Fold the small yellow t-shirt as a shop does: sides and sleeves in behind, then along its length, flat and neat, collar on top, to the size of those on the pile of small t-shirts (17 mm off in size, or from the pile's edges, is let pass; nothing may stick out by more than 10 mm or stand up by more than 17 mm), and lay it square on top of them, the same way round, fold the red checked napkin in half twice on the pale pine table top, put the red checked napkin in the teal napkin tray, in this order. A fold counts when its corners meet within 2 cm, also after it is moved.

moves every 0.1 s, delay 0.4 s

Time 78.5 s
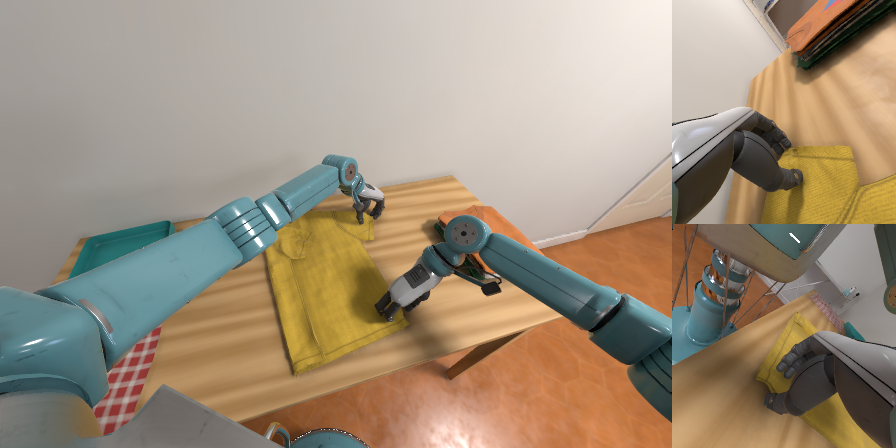C546 R535627311497600499407497464035t515521625i522572626m504572625e597571265 L525627385498600498416497446035t515478625i521429625m504428625e462570318 E520546

hold
Lt501500500
Rt500501500m500501500
Rt500501499i501500499
R500504500t500506500i501494500m500495500 Lt500495500i500505500m500504500
R499504500i500495500 L498505499i500506500
R498504499t500505500 L497505498t500495500m500504500
R497504498t500507500i500495500m500495500 L496506498t500495500i500507500m500504501
R496504498i500495500m500495500 L495505498t500495500i500507500m500504501
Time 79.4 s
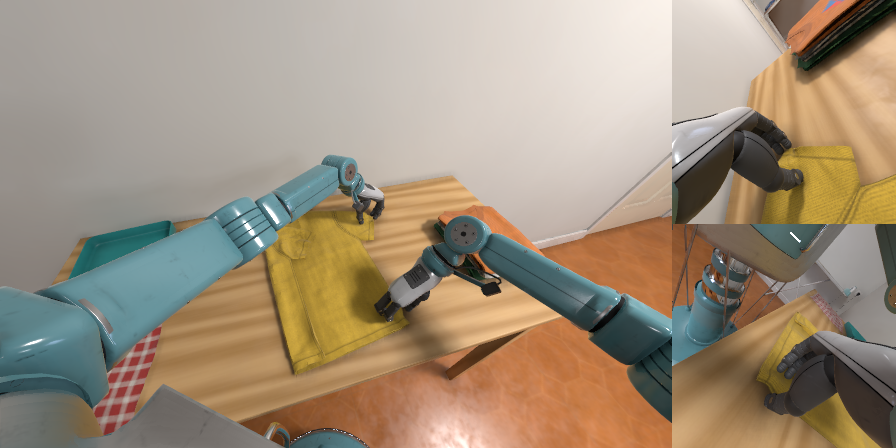C546 R535627311497600499407497464035t515521624i521571625m504572625e597571265 L525627385498600499416498446035t515478624i521429626m504428625e462570318 E520546

R496504498t500507499i500495500m500495500 L495506498t500495500i500507499m500505500
R497504499t500508499i500495500m501495500 L496506498t500495500i500508499m500506499
R497504499i500495500m500495500 L496506497t500495500i500507500m500506500
R497504499t500505500i500495500m500495500 L496505498t500495500i500505500m500505500
R498504499t500504500i500495500m500495500 L496505498t500496500i500506500m500505500
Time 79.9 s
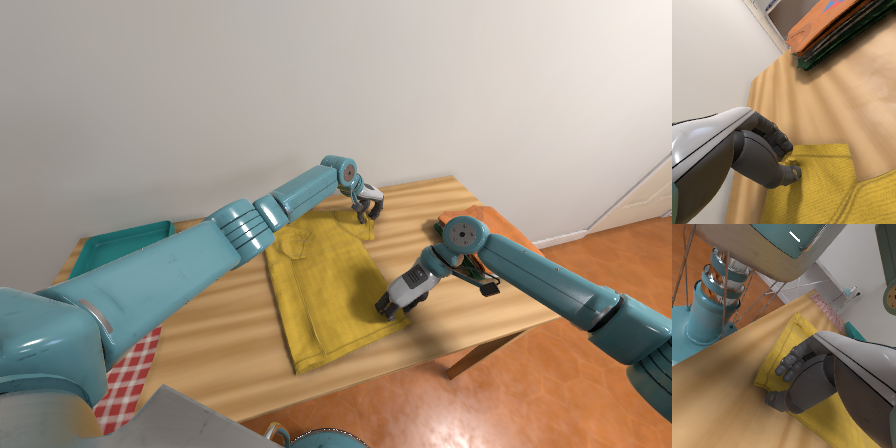C546 R534627310498600499407498465022t515526625i521563625m504563625e596571265 L524627384498600499416498446019t515471625i521437626m504436626e460571318 E520546

R498504499t500504500i500495500m500495500 L496506498t500495500i500507499m500506500
R498504499t500506500i500495500m500495500 L496505498t500495500i500507499m500506500
R498504499t500506500i500494500m500495500 Lt500495500i500507499m500506500
Rt500506500i500494499m500495500 L498506499t500495499i500507498m500506499
Rt500508499i500494498m500495500 Lt500499499i499503499m500507499
